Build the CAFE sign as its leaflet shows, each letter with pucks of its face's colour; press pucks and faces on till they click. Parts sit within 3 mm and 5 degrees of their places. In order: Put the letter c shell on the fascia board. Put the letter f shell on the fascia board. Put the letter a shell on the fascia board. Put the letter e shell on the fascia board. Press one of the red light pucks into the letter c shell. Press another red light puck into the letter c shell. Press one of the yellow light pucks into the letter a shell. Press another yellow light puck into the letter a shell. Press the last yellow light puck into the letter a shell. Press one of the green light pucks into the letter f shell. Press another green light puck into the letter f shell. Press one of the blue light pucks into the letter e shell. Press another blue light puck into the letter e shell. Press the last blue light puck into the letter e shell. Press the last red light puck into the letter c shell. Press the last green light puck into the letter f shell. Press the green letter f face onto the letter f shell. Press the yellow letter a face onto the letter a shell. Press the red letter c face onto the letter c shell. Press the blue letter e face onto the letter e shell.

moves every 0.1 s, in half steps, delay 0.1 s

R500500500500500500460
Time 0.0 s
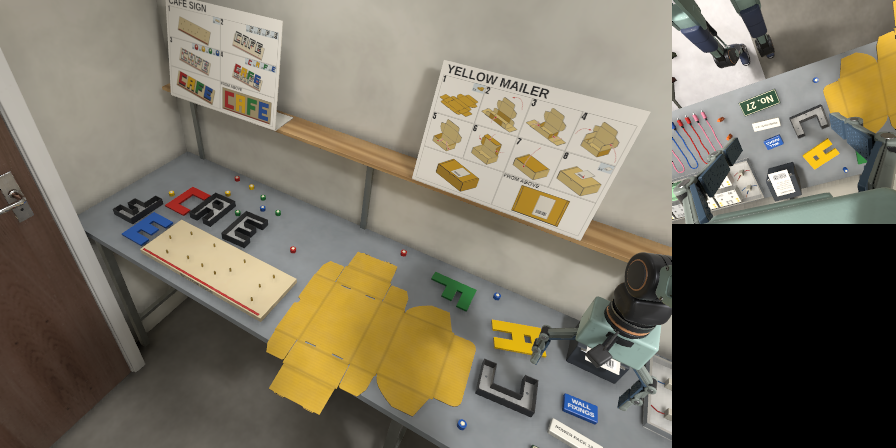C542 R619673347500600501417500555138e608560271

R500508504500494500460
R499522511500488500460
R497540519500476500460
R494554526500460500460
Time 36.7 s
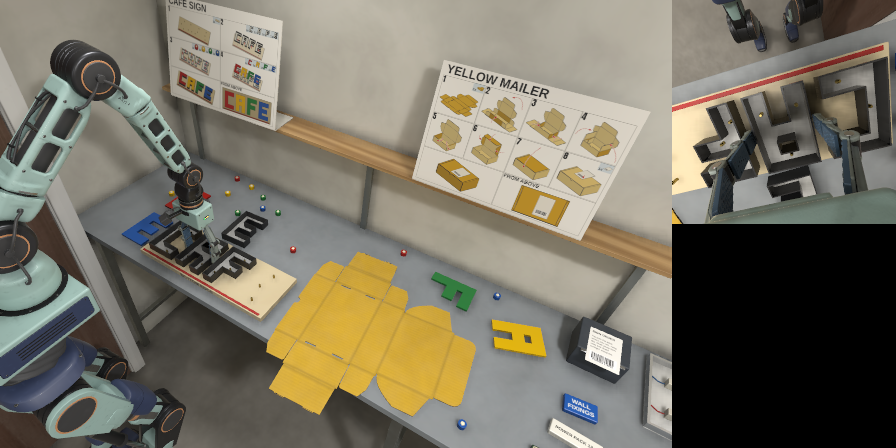C542 R410730477500600500414500552097e387582445

hold
R500492500
R500482500
R500472500
R503468504500500500494
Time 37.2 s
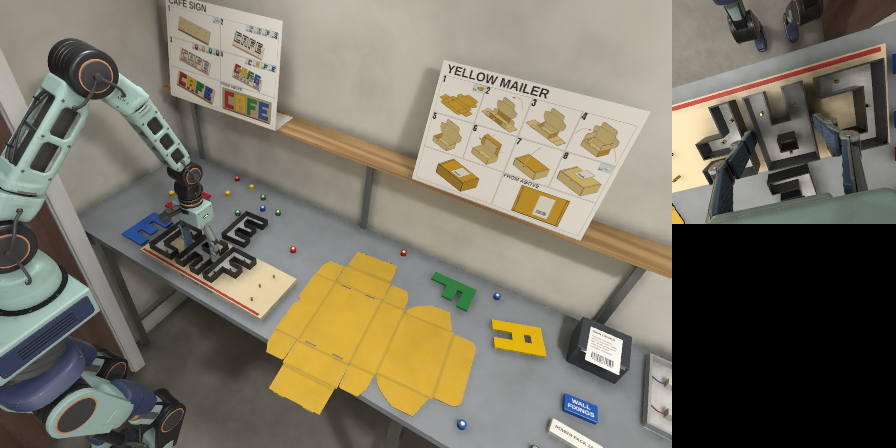C542 R410728477500600500414500552097e387580444

R514476521
R531488545500498500500
R547500571500496500500
R559504588500496500500
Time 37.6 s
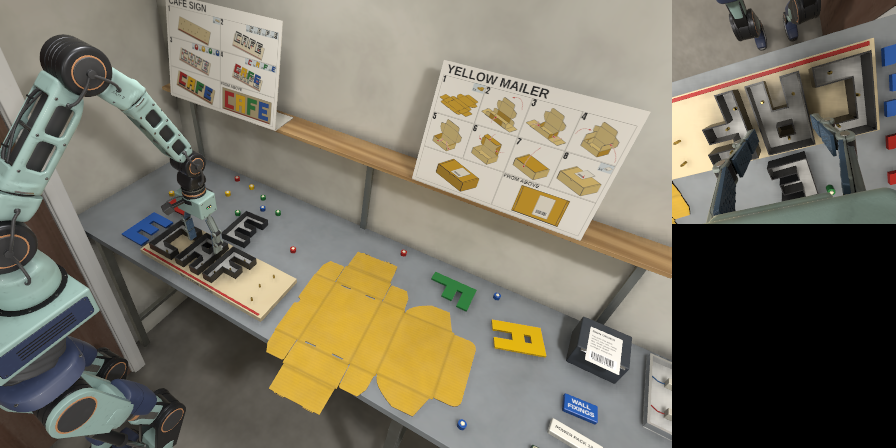C542 R414723482500600500414500551091e386579443

R564506595500494500500
R565506598500494500500
R558506585501496498500
R548506569
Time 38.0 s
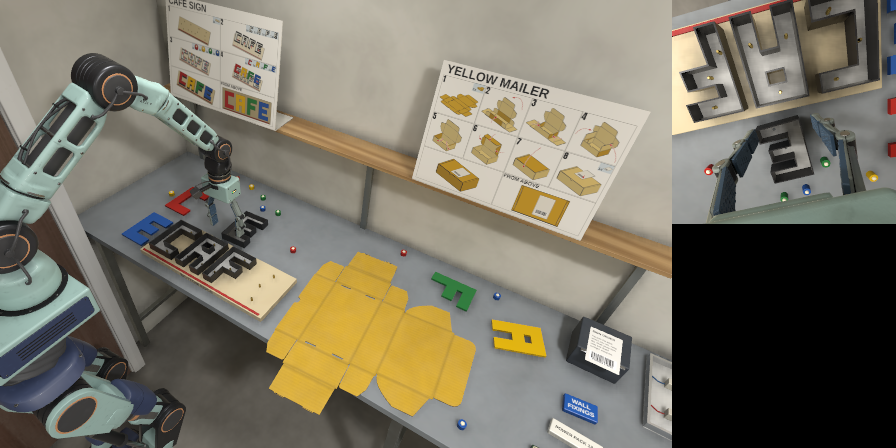C542 R427724502499600499412500548091e392592452

R532512547503498499500
R516518526
R508512511
hold
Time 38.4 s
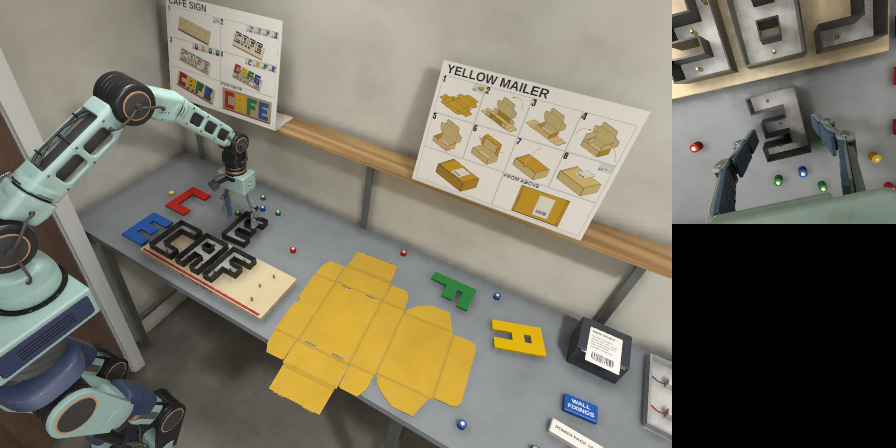C542 R435727512499600499411500546091e396602457

hold
hold
R500510500
R503522499
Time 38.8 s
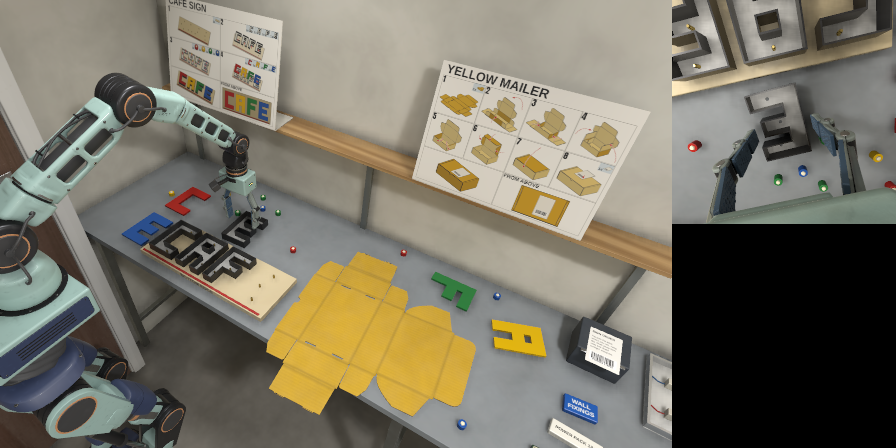C542 R435727513500600500411500546091e396602457

R503528499
R501528498
R500522500
R500514500
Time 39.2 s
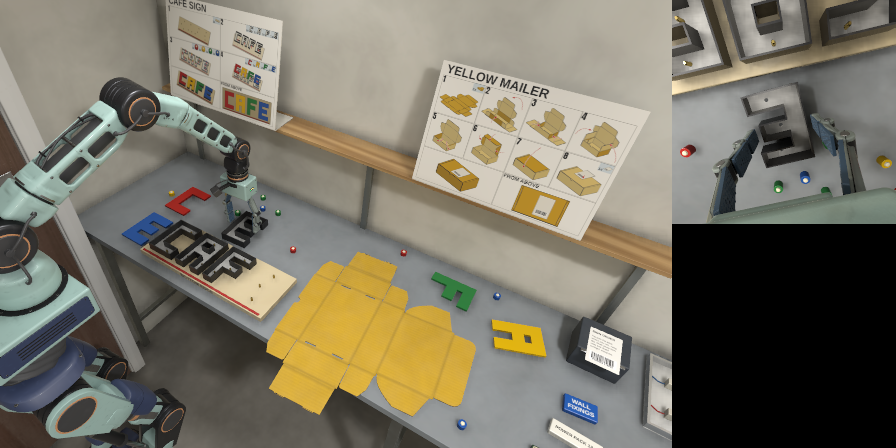C542 R435732513500600500411500546091e397605458

R500508500
hold
hold
R500500500500500500475
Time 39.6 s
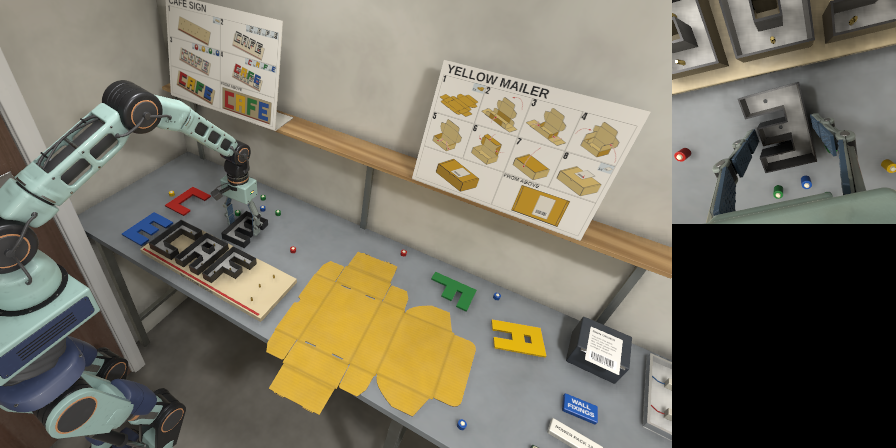C542 R435734513500600500411500546091e398606459

hold
hold
hold
hold
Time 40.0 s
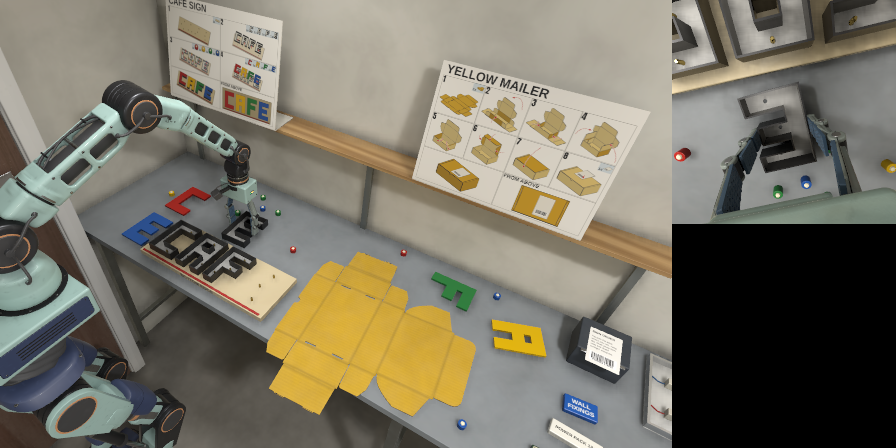C542 R435734513500600500411500546077e398606459

hold
hold
hold
R501484498
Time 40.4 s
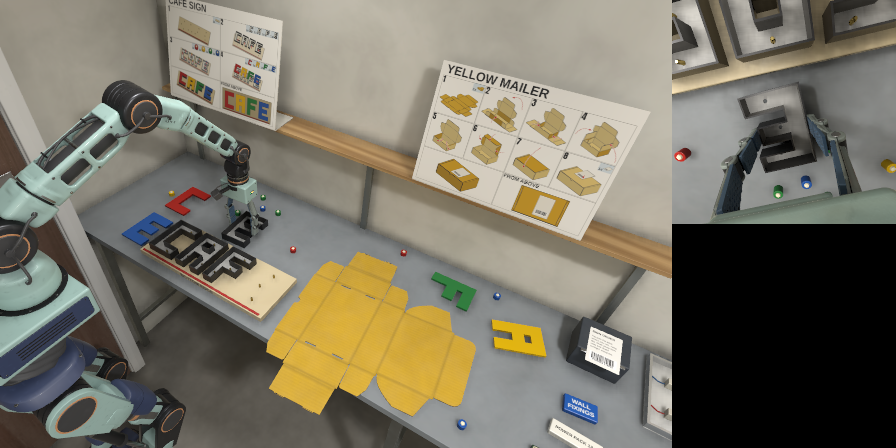C542 R435734513500600500411500546077e398606459

R501464494
R506442479
R514432458500502500500
R527440424
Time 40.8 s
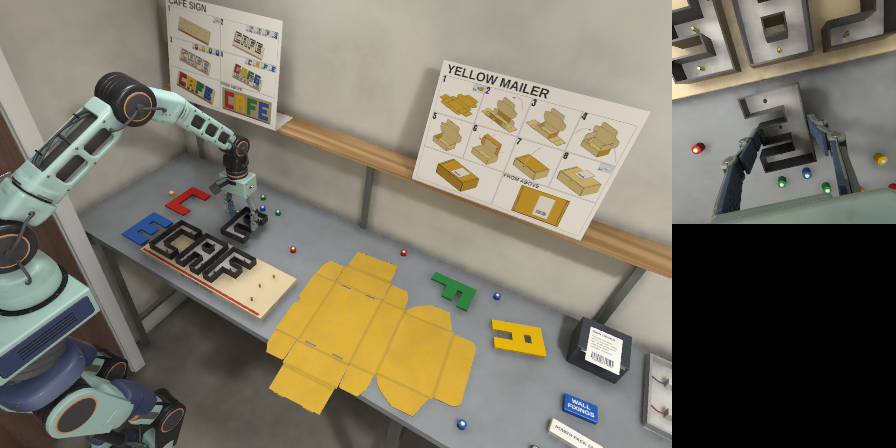C542 R436726509500600500411500547077e397601456

R533458398499502502500
R537476386499504502500
R538482383
R538482383498502499500
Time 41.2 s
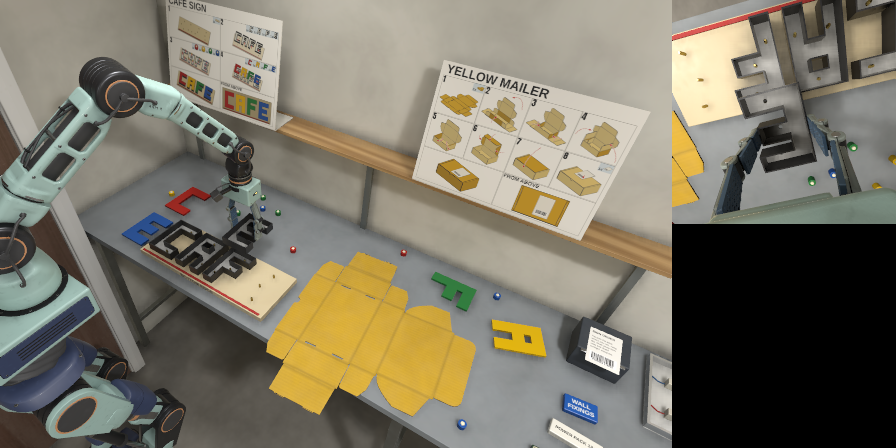C542 R444717487500600501413500549077e398589443

R538482383498504499500
R538484383e519476431
R537492386499502502500e521484435
R531516406499502502500
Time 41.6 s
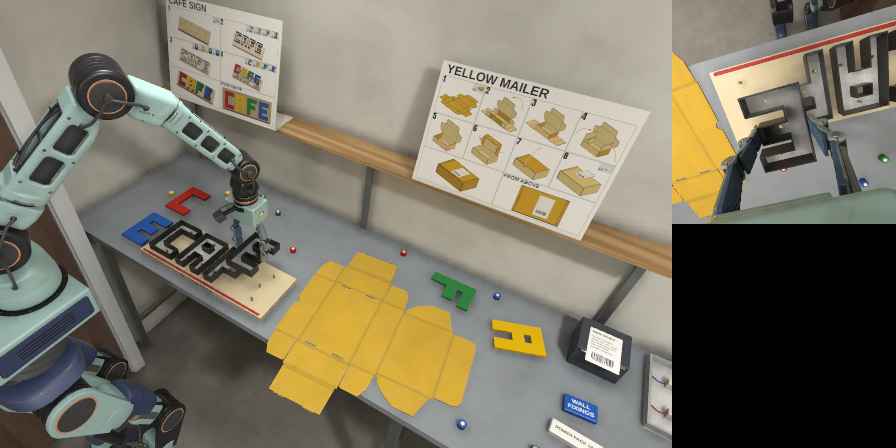C542 R452714462500600500414500550077e402582428

R521540435
R511546465498502499500
R504534487
R501516498
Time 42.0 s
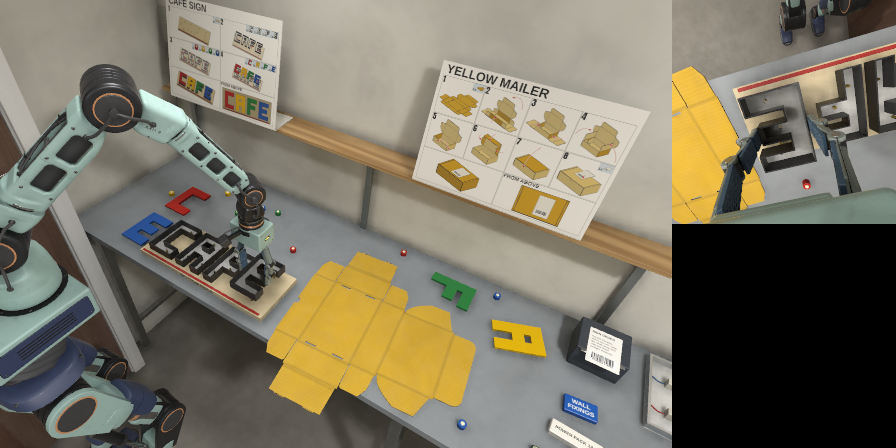C542 R456722449500600500414500551077e407584422

hold
hold
hold
R503506499
R503514499
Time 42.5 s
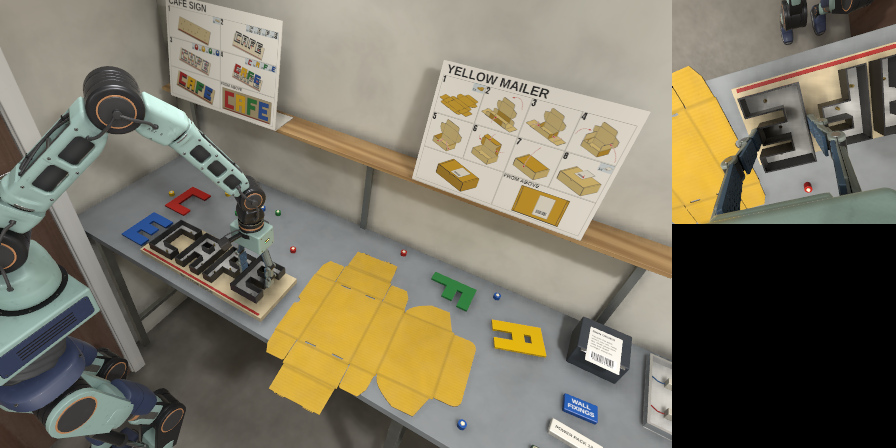C542 R456723450500600500414500551077e408585422

R503514499
R503510499
R500508500
R500508500
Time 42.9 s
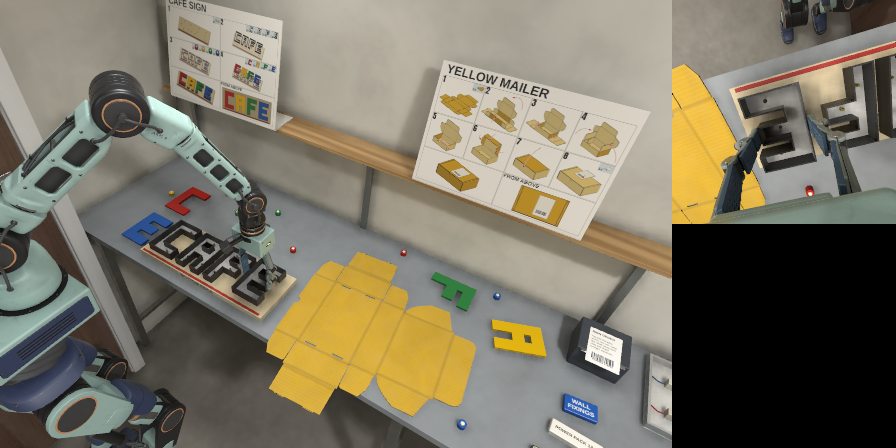C542 R457726449500600500414500551077e410587423

R500510500
R500512500
R500510500
R500506500
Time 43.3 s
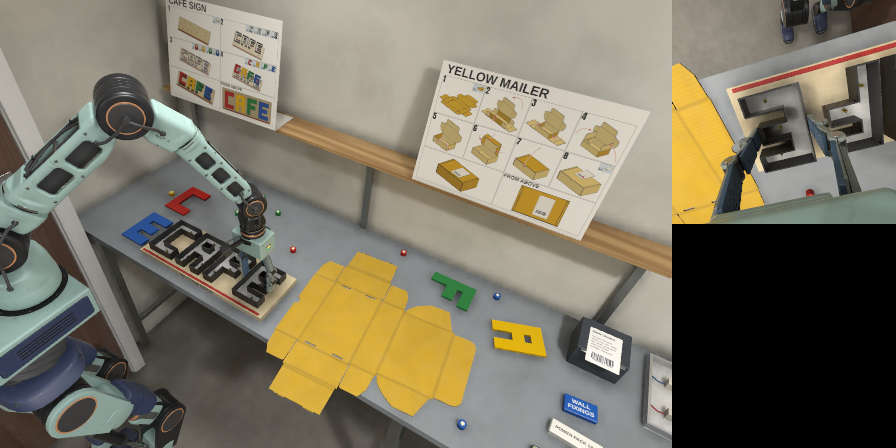C542 R457729449500600500414500551077e411588423

hold
hold
R500502500500500500510
R500502500500500500508
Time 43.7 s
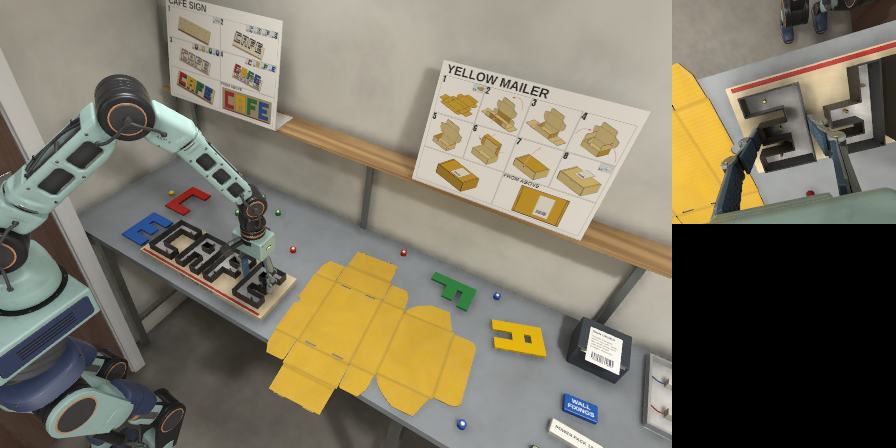C542 R457729449500600500414500551077e411589424

hold
hold
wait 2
R500492500
R500482500
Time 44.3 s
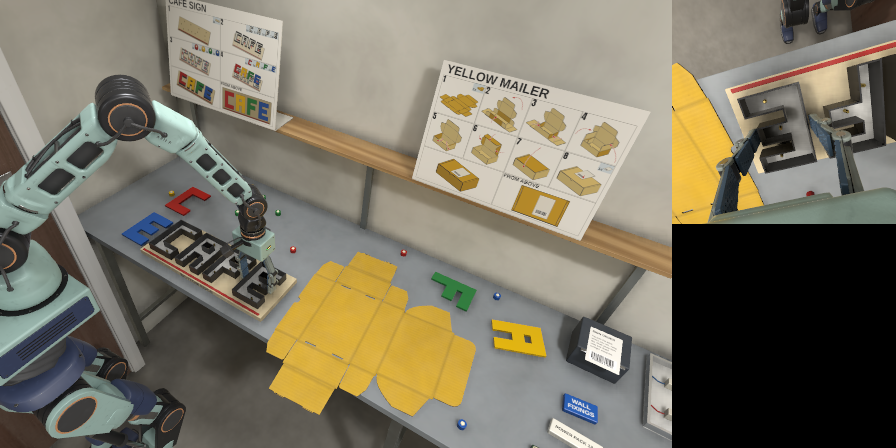C542 R457729449500600500414500551085e411589424

R498472499
R500466500500500500460
R510466516500500500460
R519474534500500500460
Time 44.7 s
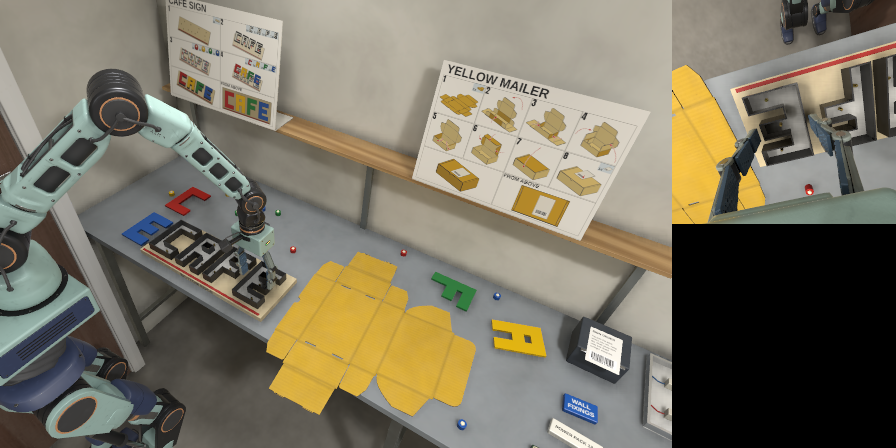C542 R457724449500600500414500551085e409585422

R530490560499500502460
R542504581499500502466
R547512593500500500500
R551512599
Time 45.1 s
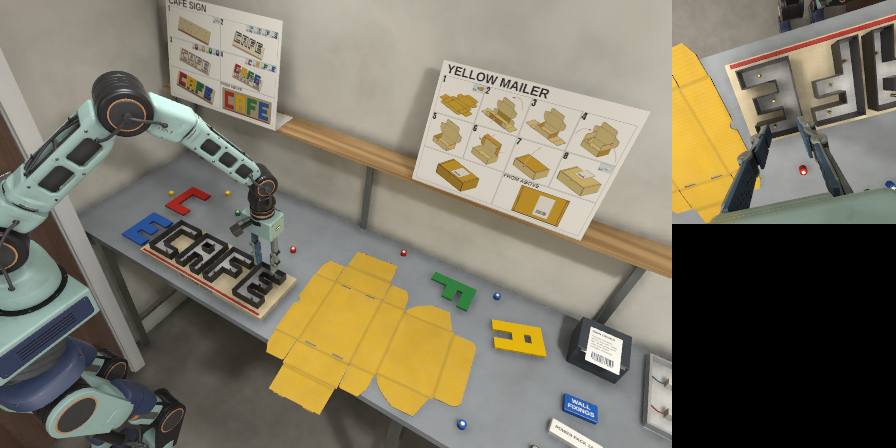C542 R463721461499600500414500552038e410590428

R549510598
R547512593
R539518578
R531524558
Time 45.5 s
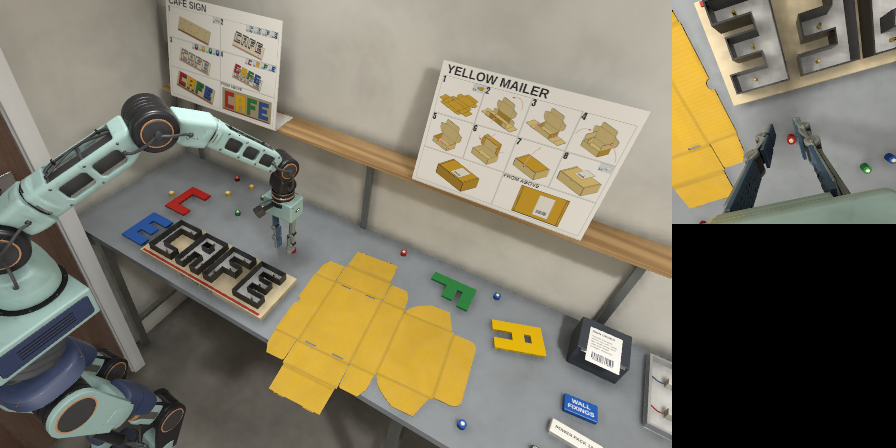C542 R474723483499600499414499551032e415606439

R521526535
R509524513
R503514504
R502504501
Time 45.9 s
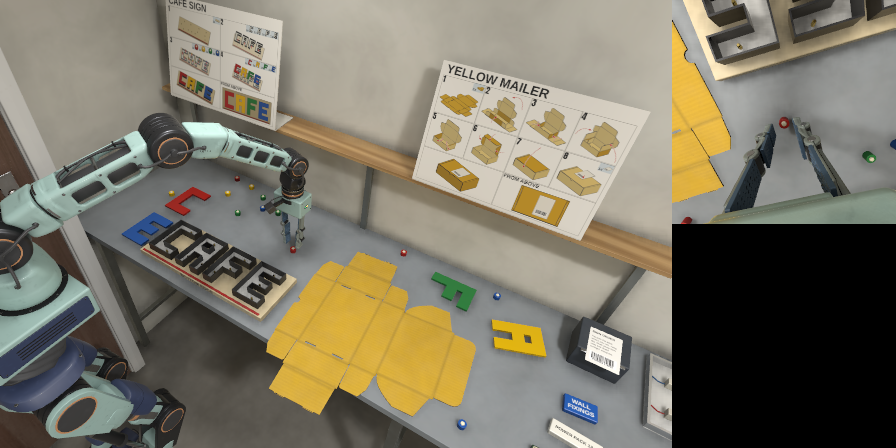C542 R478729491499600500414500552032e417618444

hold
hold
R500508500
R500518500
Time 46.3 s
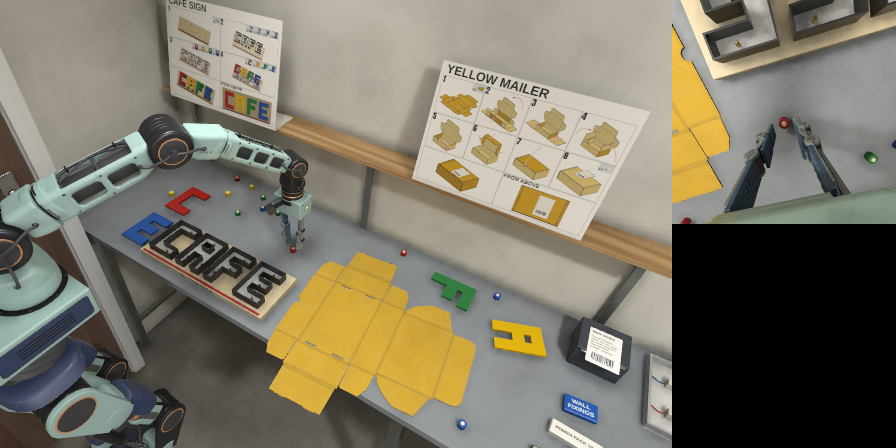C542 R478729491500600500414500551032e417618444

R500524500
R500524500
R500520500
R500514500
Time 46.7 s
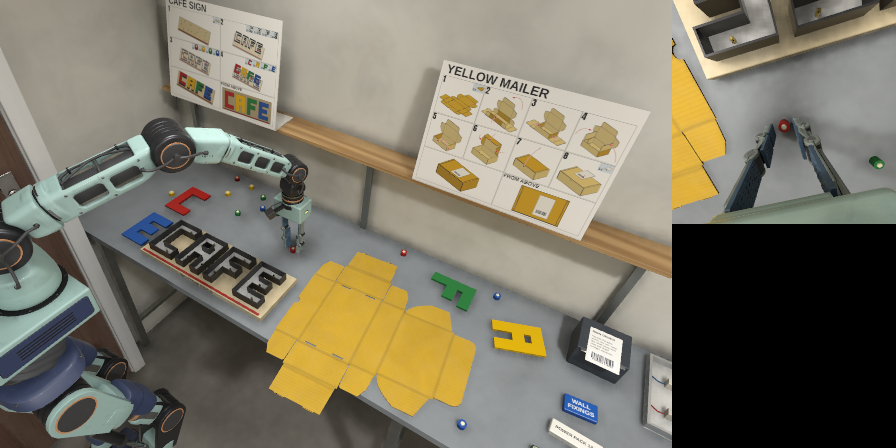C542 R478734491500600500414500552032e418621444

R498508499
hold
R500500500
hold
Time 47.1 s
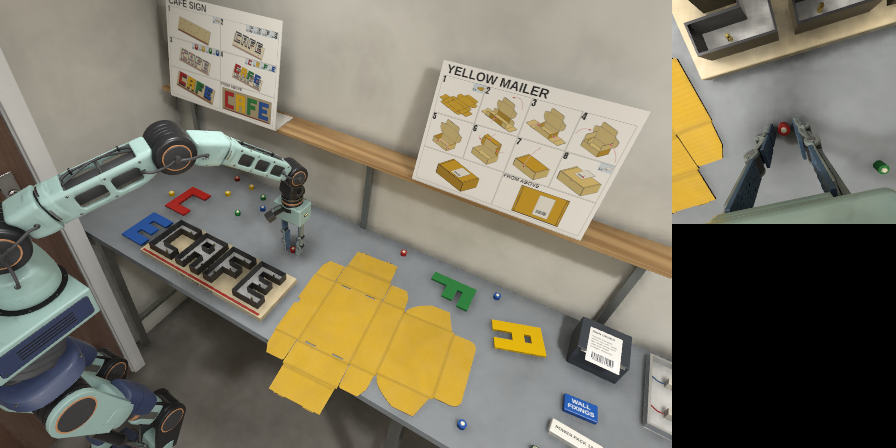C542 R478736491500600500414500551032e418622445

R500500500500500500477
hold
hold
hold
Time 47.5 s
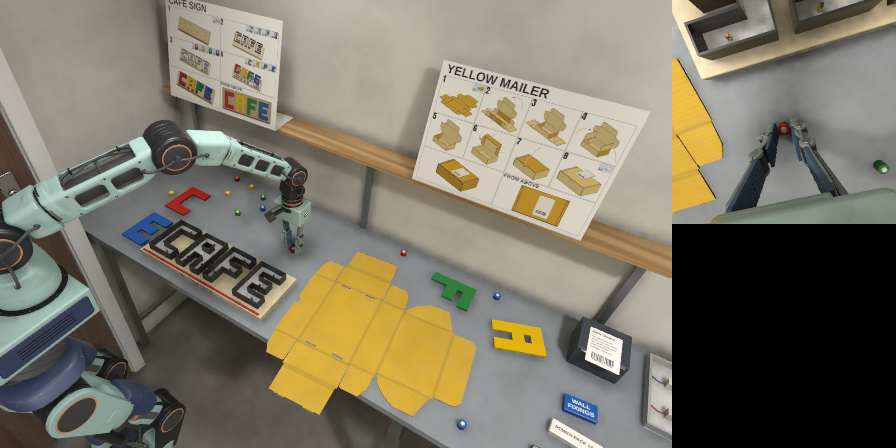C542 R478736491500600500414500552019e418622445

hold
hold
hold
hold
R497486501
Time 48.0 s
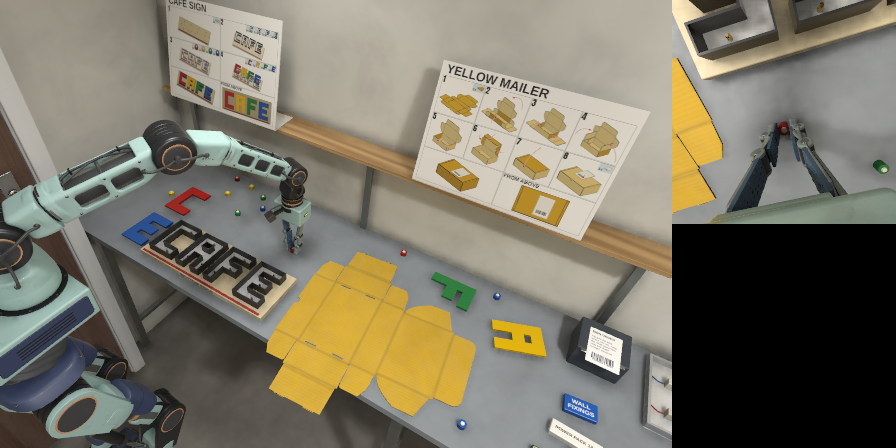C542 R478736491500600500414500552018e418622445

R490470502
R467462504
R438462507
R410470511
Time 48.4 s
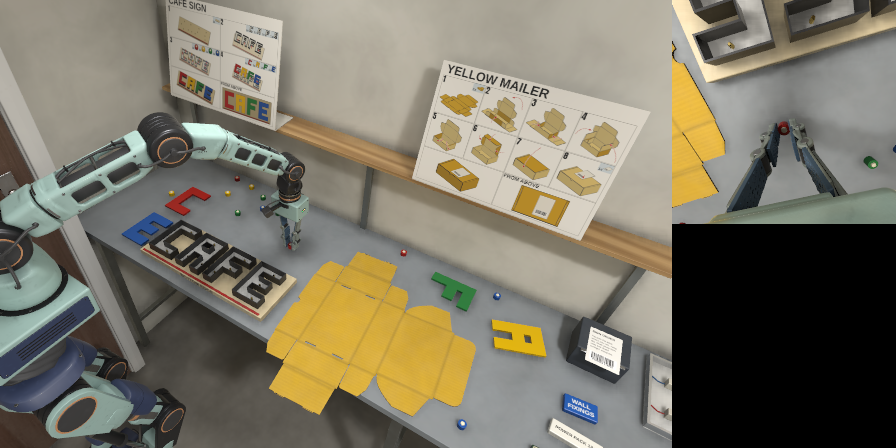C542 R475730492500600501414500551018e416615444

R392480511
R382484512
R384484513
R384484513
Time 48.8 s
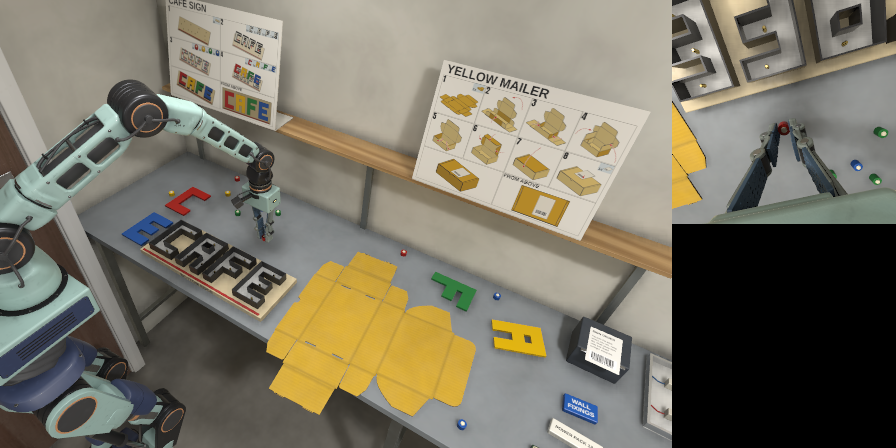C542 R453725494501600501414500551018e405599446

R382484512
R381484514
R384484513
R382486512
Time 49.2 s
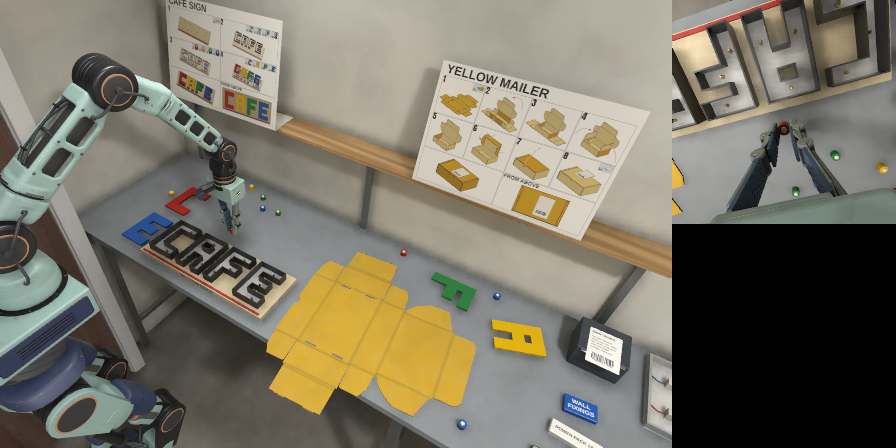C542 R427722497501600501414500551018e391588448

R386486512
R401492511
R419500509
R454512506
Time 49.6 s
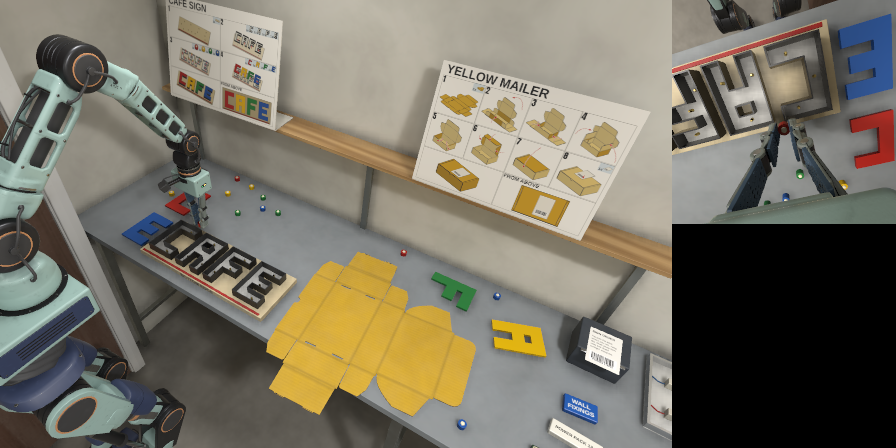C542 R403719499500600500414500551018e378581450

R479522503
hold
R500506500500500500500
hold
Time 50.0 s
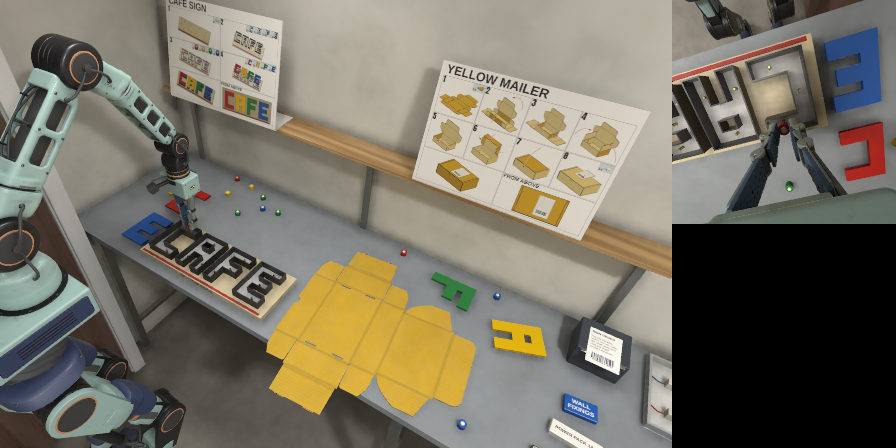C542 R396722500500600500414500551018e376582452

R500500500
R500500500
R497506501
R496514503
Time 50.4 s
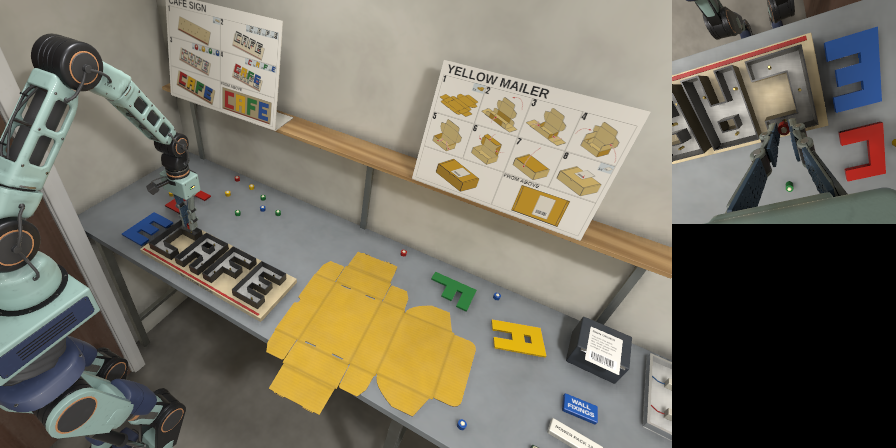C542 R396723500500600500414500551018e376582453

R497516501
R500514500
R500512500
R500512500
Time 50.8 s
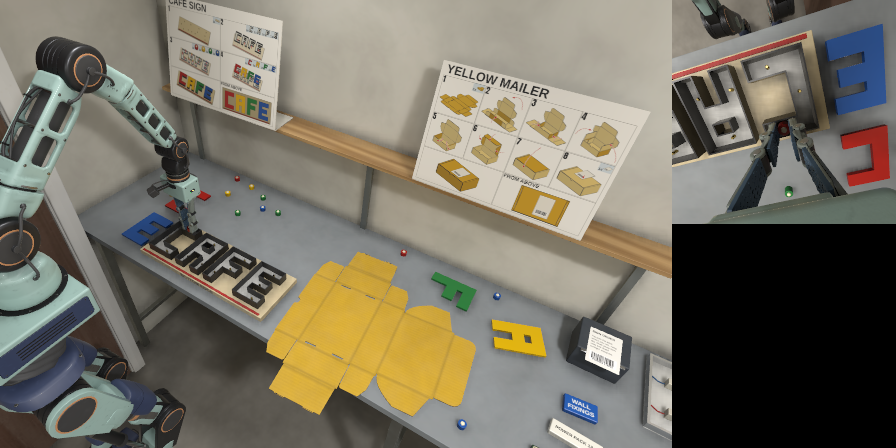C542 R396726500500600500414500551018e376584454

R498516499
R499518497
R500520500
R500522500
